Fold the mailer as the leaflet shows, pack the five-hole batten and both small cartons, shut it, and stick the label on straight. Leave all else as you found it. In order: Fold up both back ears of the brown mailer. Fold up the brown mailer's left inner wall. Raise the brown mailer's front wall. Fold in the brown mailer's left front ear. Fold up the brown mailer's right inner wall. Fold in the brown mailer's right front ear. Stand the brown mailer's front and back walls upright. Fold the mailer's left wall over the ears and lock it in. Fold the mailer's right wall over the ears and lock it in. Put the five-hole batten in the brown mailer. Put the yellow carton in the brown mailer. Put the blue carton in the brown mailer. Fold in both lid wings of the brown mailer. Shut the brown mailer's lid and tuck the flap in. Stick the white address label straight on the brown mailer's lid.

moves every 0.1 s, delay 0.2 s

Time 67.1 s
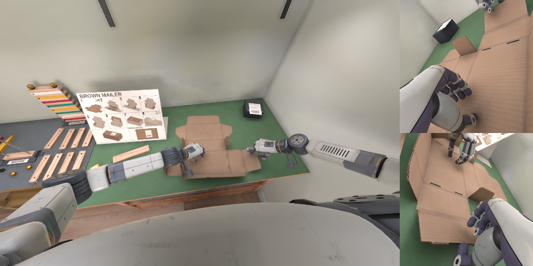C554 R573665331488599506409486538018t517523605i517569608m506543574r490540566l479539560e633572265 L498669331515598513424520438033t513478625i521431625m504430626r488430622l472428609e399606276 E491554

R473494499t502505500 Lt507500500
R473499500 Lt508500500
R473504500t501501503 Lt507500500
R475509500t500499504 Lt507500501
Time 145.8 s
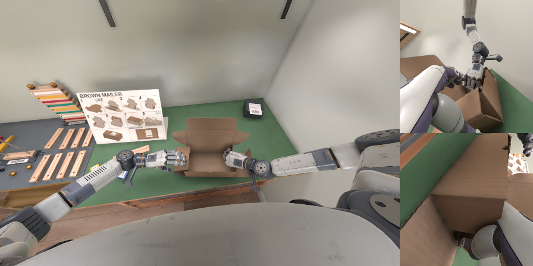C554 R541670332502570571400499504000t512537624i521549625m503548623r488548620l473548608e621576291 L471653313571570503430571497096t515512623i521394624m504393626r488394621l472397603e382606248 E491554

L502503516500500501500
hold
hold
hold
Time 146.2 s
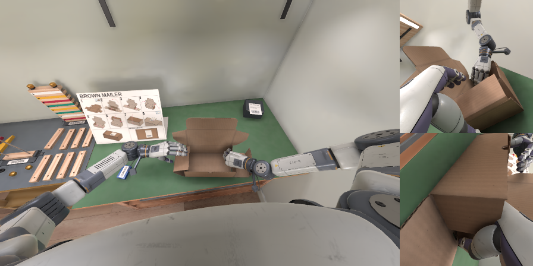C554 R541670332502570571400499504000t512537624i521549625m503548623r488548620l473548608e621576291 L471654323571570503430571497096t515512623i521394624m504393626r488394621l472397603e388608258 E491554

hold
hold
L500500502
hold
hold
hold
hold
hold
L501501501
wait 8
L504500500
L507499498500499500500
L513496496500498500500
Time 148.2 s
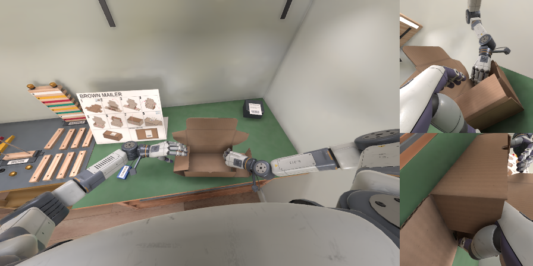C554 R541670332502570571400499504000t512537624i521549625m503548623r488548620l473548608e621576291 L471654323571571503429571497096t515512623i521394624m504393626r488394621l472397603e388608258 E491554

L516494496
L519492497500498500500
L519492498
L519492500
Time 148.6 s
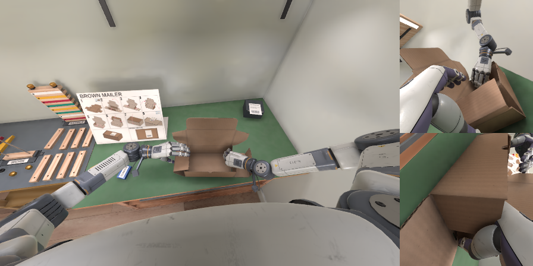C554 R541670332502570571400499504000t512537624i521549625m503548623r488548620l473548608e621576291 L475653322571571505429571496096t515512623i521394624m504393626r488394621l472397603e387608257 E491554

L518493501e502500506
L515496501e502499506
L510498501
L506500501
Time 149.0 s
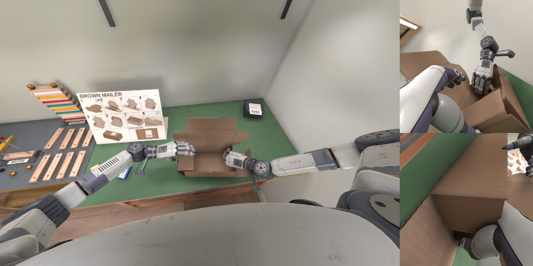C554 R541670332502570571400499504000t512537624i521549625m503548623r488548620l473548608e621576291 L482649321570571506429571495096t515513622i521394624m504393626r488394621l472397603e388608258 E491554

hold
Lt501498500
hold
hold
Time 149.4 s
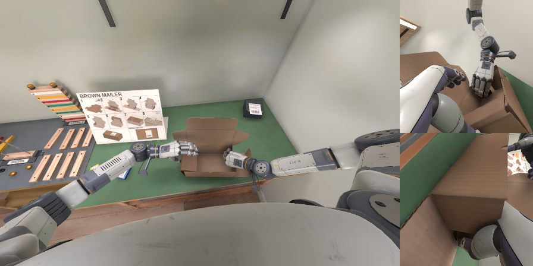C554 R541670332502570571400499504000t512537624i521549625m503548623r488548620l473548608e621576291 L485649321570571505429571495096t515513622i521394624m504393626r488394621l472397603e389608258 E491554

L501500502t501498500
Lt501497501
L502499502t501496501
hold
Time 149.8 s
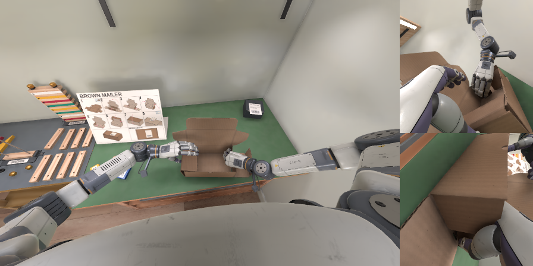C554 R541670332502570571400499504000t512537624i521549625m503548623r488548620l473548608e621576291 L485649321570571505429571495096t515512622i521394624m504393626r488394621l472397603e389608258 E491554

hold
L501500502
hold
hold
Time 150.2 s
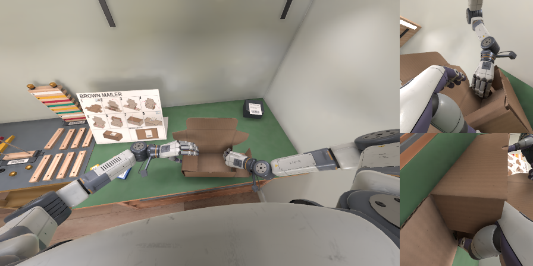C554 R541670332502570571400499504000t512537624i521549625m503548623r488548620l473548608e621576291 L485649321571571505429571495096t516510623i521394624m504393626r488394621l472397603e389608259 E491554

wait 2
Lt499498500
Lt499492503i500514502m500510500r500510500l500508504
L500502501t499493502i500517501m500512499r500512500l500510505
Lt499494501m500511499r500512500l500510505
L499502502500501499500t499499500i500511500m500512500r500512500l500511502
L499502502500502499500i500506500m500513500r500512500l500509501
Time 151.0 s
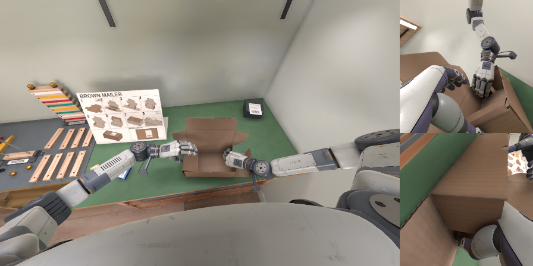C554 R541670332502570571400499504000t512537624i521549625m503548623r488548620l473548608e621576291 L485649321571571505430571495087t516506624i521407626m504402625r488402622l473404607e389608259 E491554

L499503501499502499500i500506500m500511500r500505500
L499504501499502499500m500505500r500505500
L499504501500502499500t500490502i500503500m500499500r500505500l500503500
L499504501500502499500m500498500
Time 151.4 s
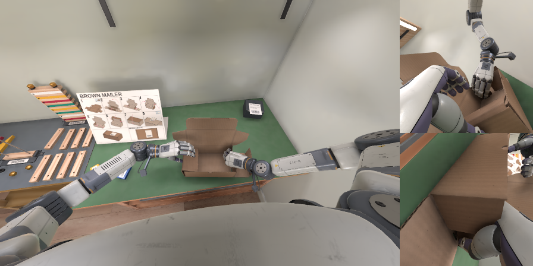C554 R541670332502570571400499504000t512537624i521549625m503548623r488548620l473548608e621576291 L484649321571570504430572496075t515506624i521417625m504417625r488415622l473416609e389609259 E491554

L499503501t500490501i500503500m499500500r500504500l500503500
L499503501500501499500t500494500m500501500
L499503501500502499500
L499503501500502499500t500496500i500502500m500502500r500502500l500502500
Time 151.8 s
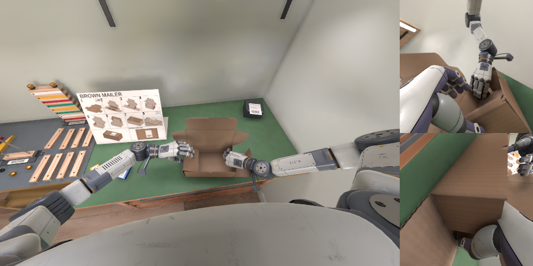C554 R541670332502570571400499504000t512537624i521549625m503548623r488548620l473548608e621576291 L484650321572569502431572498066t515499626i521420625m504417625r488420622l473419609e390609259 E491554

L499503502500502499500t501496500i500502500r500502500l500503500
L499503501t500496500i500502500m500502500r500502500
L500503501500501499500t500496500i500503500m500503500r500503500l500502500
L500503501499501499500t500496500i500503500m500503500r500503500l500503500
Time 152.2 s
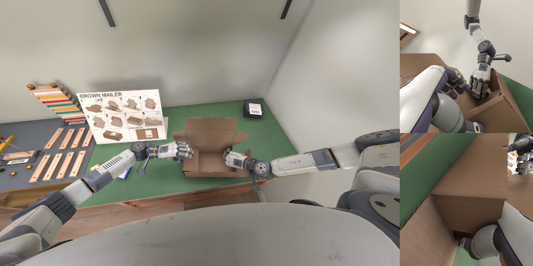C554 R541670332502570571400499504000t512537624i521549625m503548623r488548620l473549608e621576291 L483651321573568501432573500060t515496625i521423625m504419625r488423622l473421609e391610260 E491554

L500502501t501496500i500503500m500503500r500503500
L500501501500501500500t501495500i500503500m500503500r500503500l500503500
L500501501500501500500t501495500i500503500m500503500r500503500l500503500
Lt500496499i500492500m500496500r500496500l500496501
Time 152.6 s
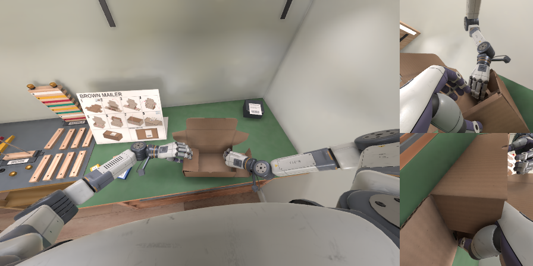C554 R541670332502570571400499504000t512537624i521549625m503548623r488548620l473549608e621576291 L482652320574567499433574500054t515492625i521426625m504422625r488426622l473424609e392610260 E491554

Lt500496499r500490500l500493500
Lt500496499l500493500
Lt501496500l500494500
Lt501496500
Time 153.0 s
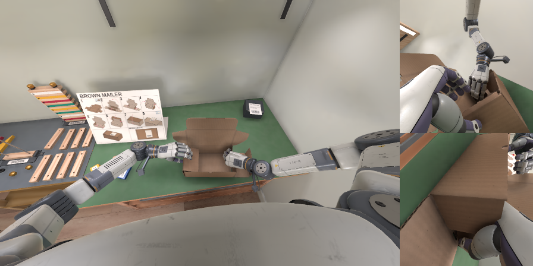C554 R541670332502570571400499504000t512537624i521549625m503548623r488548620l473548608e621576291 L482652320574567499433574501055t515490624i521421625m504420625r488423622l473422609e392610260 E491554

Lt501496500
L501501501t501496500
hold
Lt500496500
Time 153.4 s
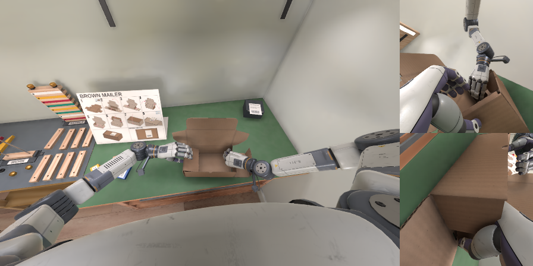C554 R541670332502570571400499504000t512537624i521549625m503548623r488548620l473548608e621576291 L482652320574567499433574501055t515489624i521419625m504419625r488418622l473416609e392610260 E491554

hold
hold
L502502501
L503502502500500501500
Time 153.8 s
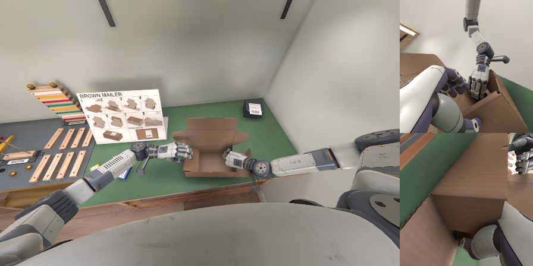C554 R541670332502570571400499504000t512537624i521549625m503548623r488548620l473548608e621576291 L482652320574567499433574501053t515487624i521419625m504419625r488418622l473416609e392610260 E491554

L505503502500500502500t501498500
L506503502500500503500
L506503501
L506503501
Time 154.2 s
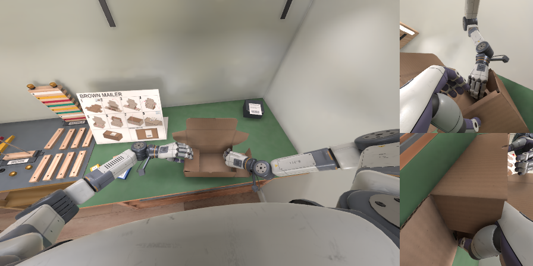C554 R541670332502570571400499504000t512537624i521549625m503548623r488549620l473549608e621576291 L483653320574568499432574501053t515486624i521419625m504419625r488418622l473416609e392610260 E491554

Lt500498500
hold
L504503500500500500500t499498500
hold
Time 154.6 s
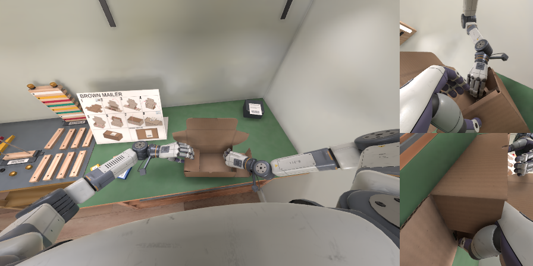C554 R541670332502570571400499504000t512537624i521549625m503548623r488548620l473549608e621576291 L484653321572569499431572501054t516488624i521419625m504419625r488418622l473416609e392610261 E491554

hold
L505503501500500501500
L506503500501500504500
L507504500502500508500
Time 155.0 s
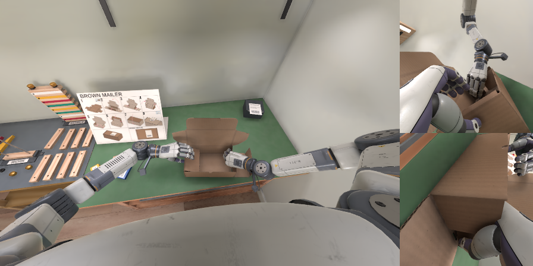C554 R541670332502570571400499504000t512537624i521549625m503548623r488548620l473549608e621576291 L484653320571570500430571502054t515488624i521419625m504419625r488418622l473416609e392610261 E491554

L508504499503500510500t499498501
L508506499504499512500e492488508
L508508499505499514500
L509510499506499515500
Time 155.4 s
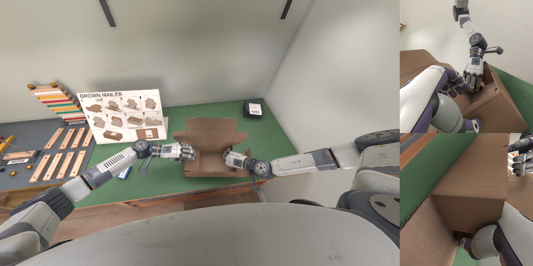C554 R541670332502570571400499504000t512537624i521549625m503548623r488548620l473549608e621576291 L485654320563578502422563503054t515488624i521419625m504419625r488418622l473416609e390608262 E491554

L508511499507499515500
L508513498508498515500t501496500
L507513499509498514500t501495500
L507513499509498513500
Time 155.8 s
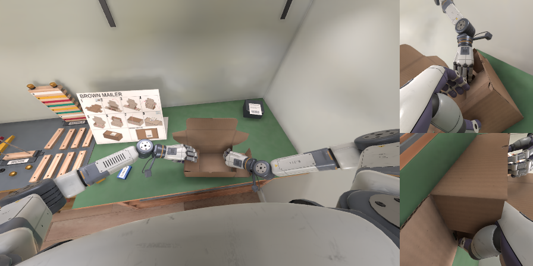C554 R541670332502570571400499504000t512537624i521549625m503548623r488548620l473549608e621576291 L486657320546588511411545507056t514490625i521419625m504419625r488418622l473416609e387602266 E491554

L506514499509498512500t502494500
L506512499507498510500t502497500i500501500r500503500l500504500
L505509499505498506500t501493500i500503500m500502500r500506500l500507500e502492512
L504505500502499503500t501489499i500506500m500503500
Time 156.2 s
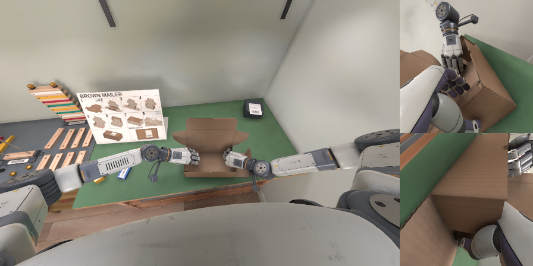C554 R541670332502570571400499504000t512537624i521549625m503548623r488549620l473549608e621576291 L486662319529593523404528508056t514489625i521419625m504419625r488418622l473416609e386596272 E491554

Lt502486499i500506500
Lt502489499i500503500
Lt502493500i500500499
Lt501496500i500498500m500499500
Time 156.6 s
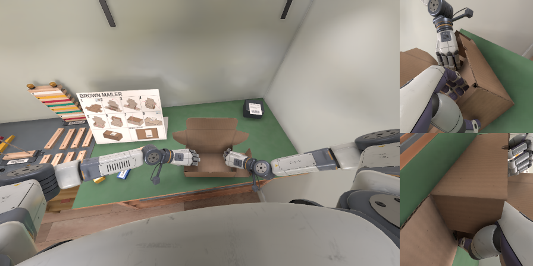C554 R541670332502570571400499504000t512537624i521549625m503548623r488548620l473549608e622576291 L487663319524593527403523507050t514488624i521424625m504421625r488424622l473422609e386593275 E491554

Lt502489499i500502500m500501500
L503503500t503477497i500508499m500504499
L502504500501500499500t503468494i500513498m500506499
L501505500i500510498m500505499
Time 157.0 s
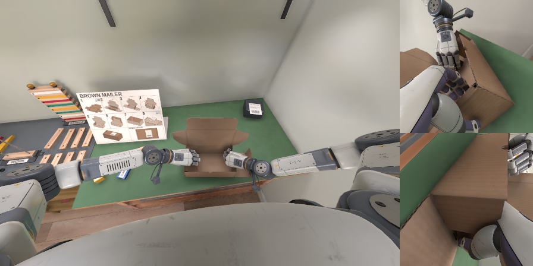C554 R541670332502570571400499504000t512537624i521549625m503548623r488548620l473549608e621576291 L487663319524593527403523508050t514488624i521424625m504422625r488424622l473422609e386593275 E491554

L502505500501501499500t503467491i500512497m500509498r500507500l500506500
L503504501i500510498m500509499r500509500l500508500
L504505501501501498500t502473492i500509498m500507499l500508500
L504504502m500505500r500505500l500505500
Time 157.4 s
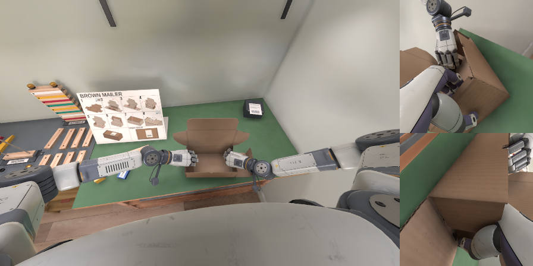C554 R542670332502570572400499504000t512536624i521548625m503548623r488548620l473548608e622576291 L485664319524593528403523508025t516474623i521438623m504431623r488428622l473426609e385593274 E491554

L504505502501500498500t501477493
L503506502501501498500t502479493m500501500
L503506502
L503507502500501497500
